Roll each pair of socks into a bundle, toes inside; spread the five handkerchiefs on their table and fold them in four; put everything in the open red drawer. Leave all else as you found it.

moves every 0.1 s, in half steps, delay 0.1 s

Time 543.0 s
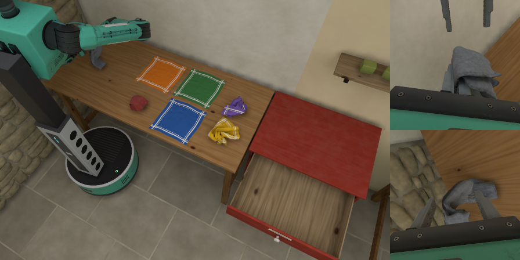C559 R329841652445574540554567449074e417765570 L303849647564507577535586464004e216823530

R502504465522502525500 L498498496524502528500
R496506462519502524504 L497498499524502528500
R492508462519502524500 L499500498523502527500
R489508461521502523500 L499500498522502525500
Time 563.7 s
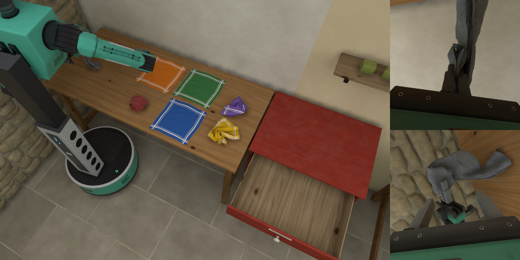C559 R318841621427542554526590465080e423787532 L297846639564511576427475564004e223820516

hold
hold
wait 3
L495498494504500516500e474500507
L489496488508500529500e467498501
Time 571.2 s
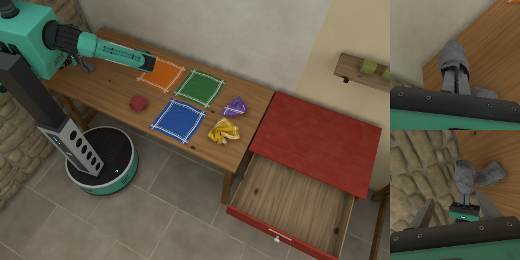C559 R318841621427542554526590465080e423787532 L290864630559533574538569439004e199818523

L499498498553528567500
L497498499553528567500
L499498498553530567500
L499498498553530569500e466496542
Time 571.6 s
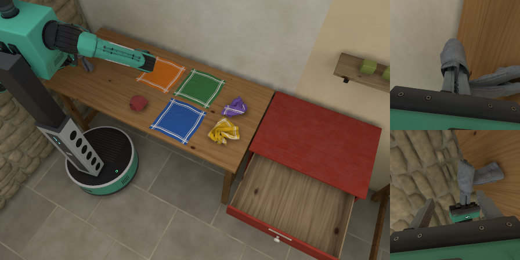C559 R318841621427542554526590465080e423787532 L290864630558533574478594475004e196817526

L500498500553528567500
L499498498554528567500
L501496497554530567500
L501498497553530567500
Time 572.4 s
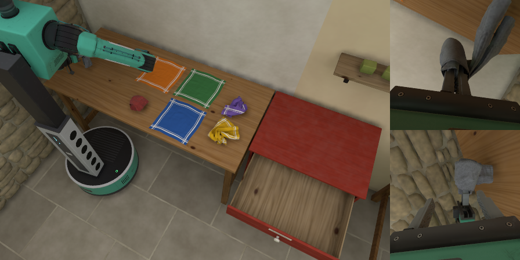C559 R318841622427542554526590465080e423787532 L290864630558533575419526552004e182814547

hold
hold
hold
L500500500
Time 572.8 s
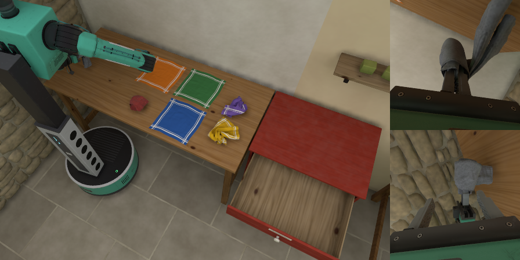C559 R318841621427542554526590465080e423787532 L290864630558532575419524553004e182814547

hold
hold
hold
hold
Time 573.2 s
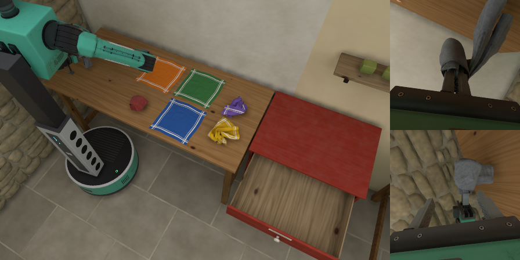C559 R318841621427542554526590465080e423787532 L290864631558532575419525553004e182814547

hold
hold
hold
hold
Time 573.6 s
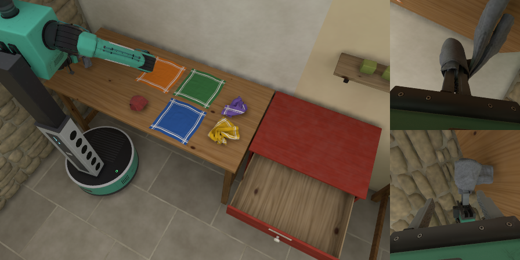C559 R318841621427542554526590465080e423787532 L290864630558532575419525553004e182814547

hold
hold
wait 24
L500492500512504505500e499500503
L500484500526506511500e502502499
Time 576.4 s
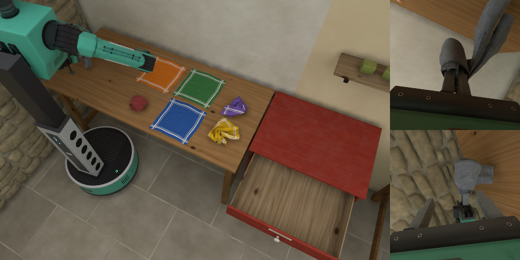C559 R318841621427542554526590465080e423787532 L290864631558532575419524553004e182814547

L500480500531506513500
L501480497531508513500
L501480497532508515500
L499482498534508518500
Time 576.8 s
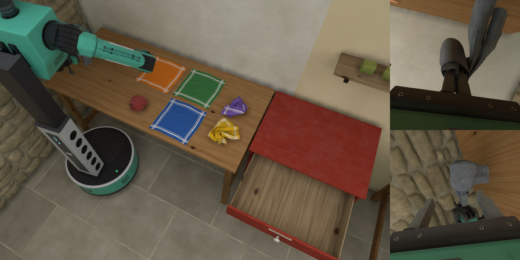C559 R318841621427542554526590465080e423787532 L291860631560521577421502561004e182814547

L498488501541510537500
L500494500551512559500
L499498498556512570500
L500498496557512572500
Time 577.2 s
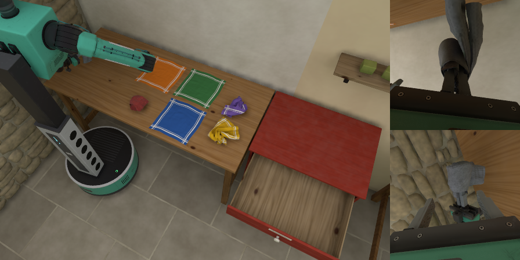C559 R318841621427542554526590465080e423787532 L290858631561515578430464562004e181814548

L499498498557512572500
L499498498555512573500
L497498499555512573500e522506464
L499498498552512566500
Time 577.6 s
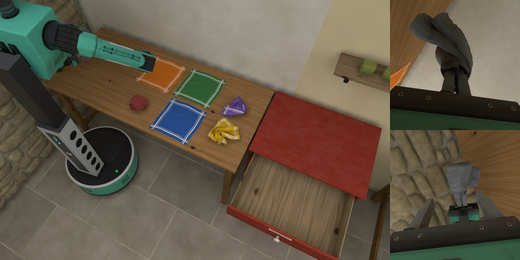C559 R318841621427542554526590465080e423787532 L291858631561515578477410536004e184815543

L499500498533506542500
L499500498512502514500
hold
hold
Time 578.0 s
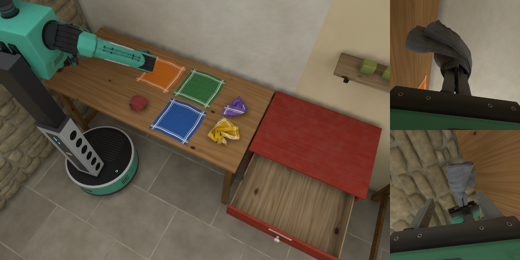C559 R318841621427542554526590465080e423787532 L291858631561515578502402517004e187816538

hold
hold
hold
hold
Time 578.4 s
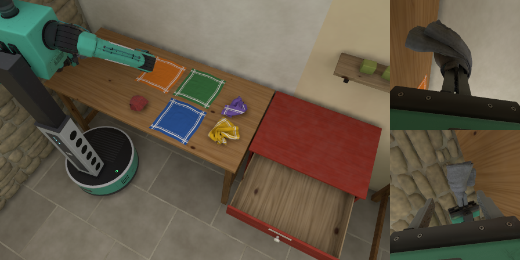C559 R318841621427542554526590465080e423787532 L291858631561515578502402517004e186816539

hold
hold
hold
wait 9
R486510507501500502503
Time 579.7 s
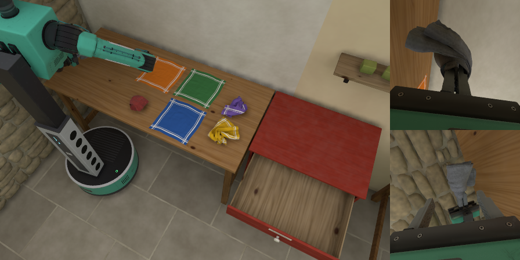C559 R318841621427542554526590465080e423787532 L291858631561515578502402517004e186816539

R472522516502498504506
R467526519501498506500 L497498499
R468526521501500506503
R467526519503500505500
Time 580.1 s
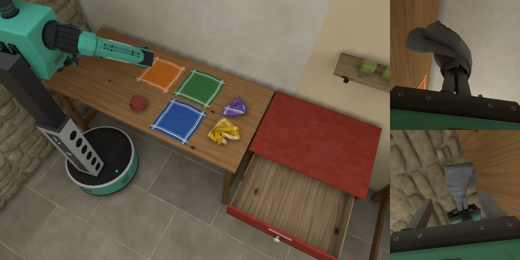C559 R313845625425539554523591466089e420787540 L290858631561515578502402518004e186816539

R468526516503498505503
R471524517501498506500
R472522516500500504500
R480514510501500502500
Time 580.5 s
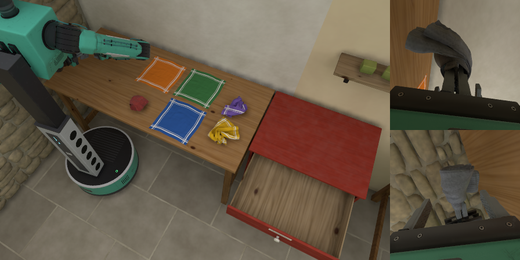C559 R306851630423535554519593467092e415785553 L290858631561515578502402518004e186815539

hold
hold
hold
hold
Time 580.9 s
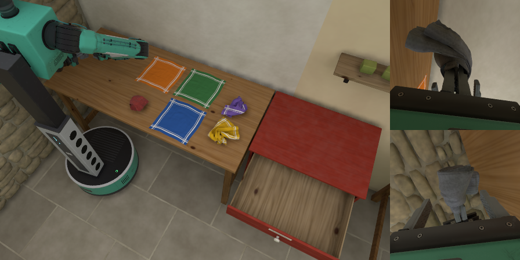C559 R304852631423534554519593468092e412786555 L290858631561515578502402517004e186815539

hold
R500500500
R502500499
hold
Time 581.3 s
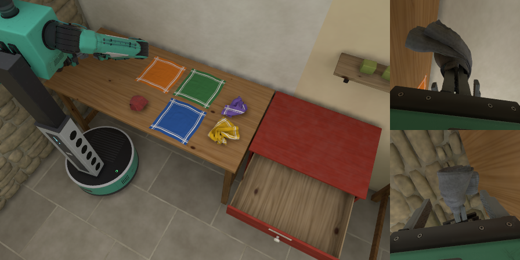C559 R305853631423534554519593468092e412786555 L290858631561515578502402518004e186815539

hold
hold
R483504511
R464512523
R458516528
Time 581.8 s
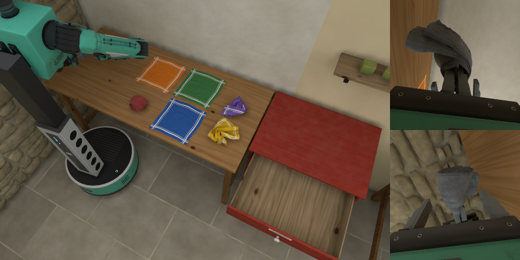C559 R305853631423534554519593468092e411786557 L290858631561515578502402517004e186815539

R460516527500500500500
R461514525
R461514525500500500497
R461514525500500500497
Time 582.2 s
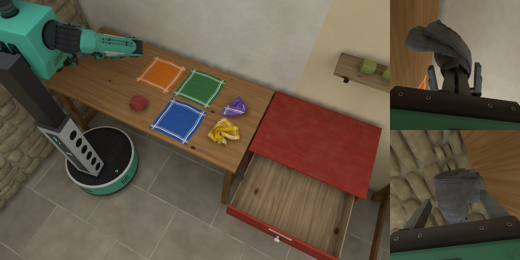C559 R295857638423534554518593468092e402790563 L290858631561515578501402518004e186815539

R464512525
R478508514
hold
R501498497
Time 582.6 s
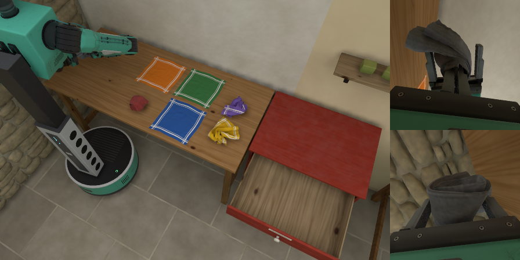C559 R287860643423534554518593468089e394791569 L290858631561515578501402518004e186815539

R501496497500500500496
R501498497
R501498497500500500496
hold
